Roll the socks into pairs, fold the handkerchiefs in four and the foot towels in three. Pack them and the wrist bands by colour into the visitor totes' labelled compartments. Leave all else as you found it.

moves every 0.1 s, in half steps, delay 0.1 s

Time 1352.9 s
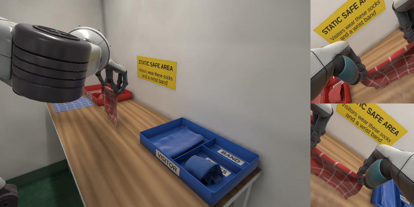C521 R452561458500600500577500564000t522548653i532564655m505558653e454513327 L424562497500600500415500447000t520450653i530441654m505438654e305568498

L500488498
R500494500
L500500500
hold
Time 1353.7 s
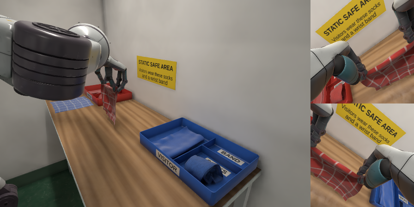C521 R452560458500600500577500564000t522548653i532564655m505558653e455512327 L424561497500600500415500447000t520450653i530441654m505438654e306568498

hold
hold
L500500500
hold
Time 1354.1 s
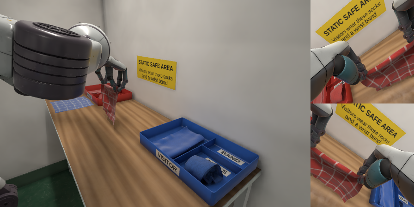C521 R452560458500600500577500564000t522548653i532564655m505558653e455512327 L424561497500600500415500447000t520450653i530441654m505438654e306567498

hold
hold
hold
hold
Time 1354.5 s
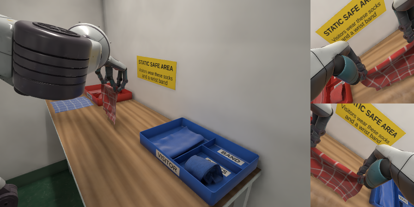C521 R452560458500600500577500564000t522548653i532564655m505558653e455512327 L424561497500600500415500447000t520450653i530441654m505438654e306567498

hold
hold
hold
hold
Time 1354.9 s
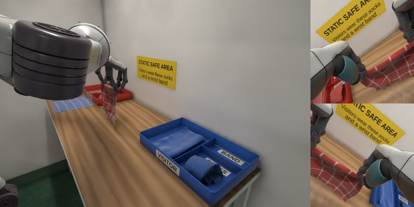C521 R452560458500600500577500564000t522548653i532564655m505558653e455512327 L424561497500600500415500447000t520450653i530441654m505438654e306567498

hold
hold
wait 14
R506506503 L505504505
R511512507 L513510508
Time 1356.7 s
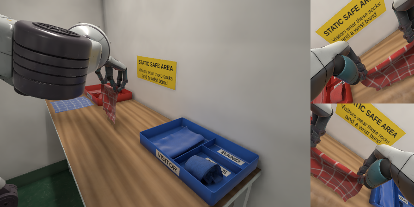C521 R453560459500600500577500564000t522548653i532564655m505558653e455512327 L424561498500600500415500447000t520450653i530441654m505438654e306567498

R517520512 L519516512
R520522517 L524518515
R524522519e501502512 L526518517
R526522519 L526518517
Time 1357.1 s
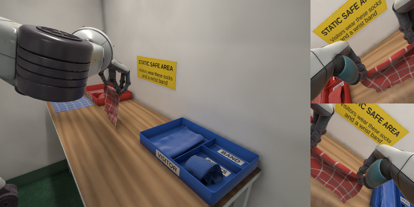C521 R457564462500600500577500564000t522548653i532564655m505558653e454513330 L429565501499600500415499447000t520450653i530441654m505438654e308567498

R526520519 L526518519
R526520519 L528520520
R528518520 L528518520
R530518520 L528518521
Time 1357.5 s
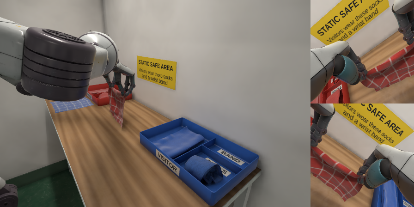C521 R462568466500600500577500564000t522548653i532564655m505558653e454515333 L435568505499600500415499447000t520450653i530441654m505438654e311566498

R528520521 L528520521
R528520521 L526520519
R526520521 L526520519
R526520519e500500516 L526520519
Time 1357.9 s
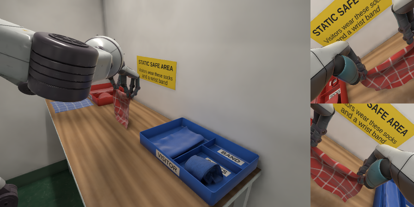C521 R468572470500600500577500564000t522548653i532564655m505558653e454516337 L440573509499600500415499447000t520450653i530441654m505438654e314566497

R526522517 L526520519
R526524517 L524522517
R522528517 L522526517
R522526517 L522528517
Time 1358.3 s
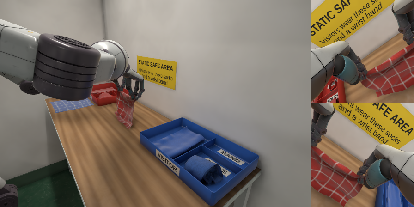C521 R473578474500600500577500564000t522548653i532564655m505558653e453517341 L446578513499600500415499447000t520450653i530441654m505438654e317565497

R524524517 L524526517
R524526517 L522526517
R522528517 L522528517
R522528517 L522528517
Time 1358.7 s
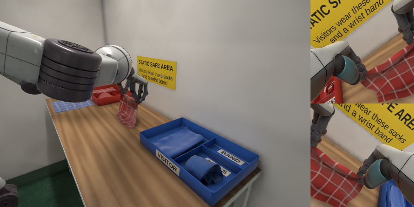C521 R478583477500600500577501564000t522548653i532564655m505558653e453520345 L450583516499600500415499447000t520450653i530441654m505438654e319564496

R522526519 L524526517
R522526517 L522526517
R522528517 L522526517
R522528517e498504520 L522526515
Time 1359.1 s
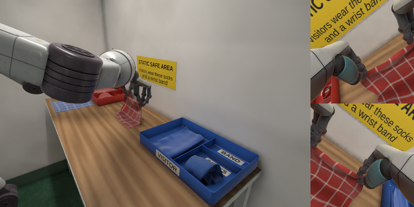C521 R483589481500600500577500564000t522548653i532564655m505558653e451522349 L455589520499600500415499447000t520450653i530441654m505438654e323563495

R522528517 L522526515
R524526517 L522526517
R520524517 L520524517
R516520514 L516520514
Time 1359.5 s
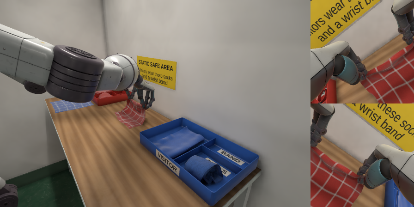C521 R488594485500600500577500564000t522548653i532564655m505558653e451523354 L460594523499600500415499447000t520450653i530441654m505438654e326562494

R515516508 L513518510
R511512507 L509512505e506494503
L506506503
hold
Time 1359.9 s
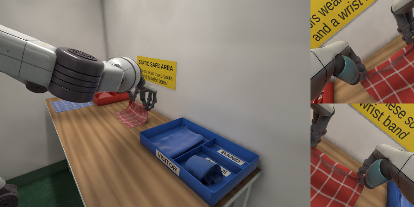C521 R490597486500600500577500564000t522548653i532564655m505558653e450524356 L462597525499600500415500447000t520450653i530441654m505438654e328561494

hold
hold
hold
R500500500500498500500
hold
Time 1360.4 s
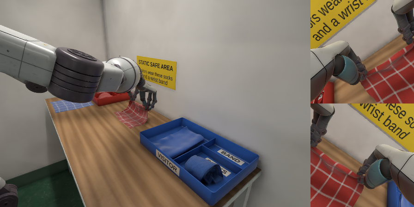C521 R490597486500600500577500564000t522548653i532564655m505558653e450524356 L462597525500600500415500447000t520450653i530441654m505438654e328561494

L498502498
hold
hold
hold
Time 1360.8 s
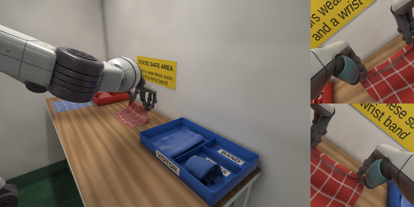C521 R490597486500600500576500565000t522548653i532564655m505558653e450524356 L462597524500600500415500447000t520450653i530441654m505438654e328561494

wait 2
R495500495 L495500495
R489500491 L489500491
R482502486500502500500 L482502486
R480502481 L478502483498502500500
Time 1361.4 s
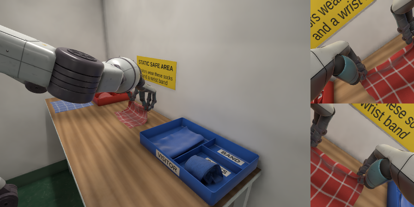C521 R489597485500600500576500565000t522548653i532564655m505558653e450525354 L461597523500600500415500447000t520450653i530441654m505438654e325563494

R476504481 L476504483
R478506481 L478506483
R476510481 L478510483
R476512481e500502480 L478510483
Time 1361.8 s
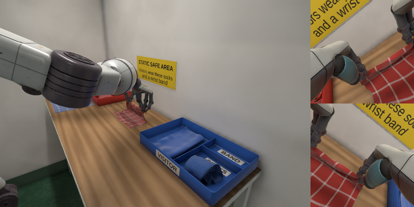C521 R484598481500600500577500564000t522548653i532564655m505558653e449526349 L456598520500600500415500447000t520450653i530441654m505438654e320566493

R478512481e500502482 L478512483
R478512483e500504482 L478514481
R478520481e498510484 L478518483
R480520483e496510485 L478520483
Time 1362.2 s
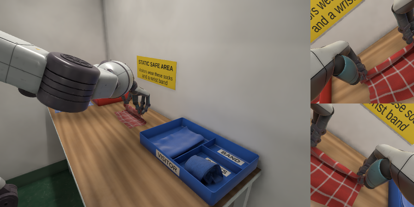C521 R479601477500600500577500564000t522548653i532564655m505558653e449527345 L451601516500600499415500447000t520450653i530441654m505438654e315569492

R482518486e496508485 L482518486
R482520486 L484520486
R482528486 L482528486
R485526488 L485526488
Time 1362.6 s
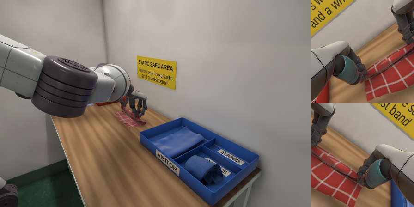C521 R475605474500600500577500564000t522548653i532564655m505558653e448530343 L447606513500600499415499447000t520450653i530441654m505438654e311572490

R489520493 L489520491
R489520493 L491520493
R493518493 L493518495
R497512496 L496512498
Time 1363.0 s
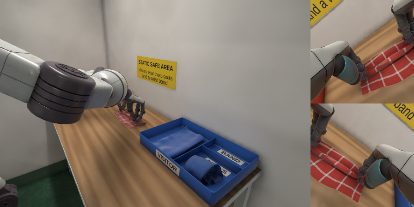C521 R472610472500600500577500564000t522548653i532564655m505558653e447532341 L445610511500600499415500447000t520450653i530441654m505438654e308573489

L498508498
R498504500
hold
hold
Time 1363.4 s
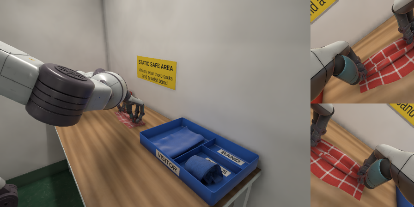C521 R472611472500600500577500564000t522548653i532564655m505558653e447532341 L444611511500600499415499447000t520450653i530441654m505438654e308574489

hold
hold
R498500500 L498498500
hold
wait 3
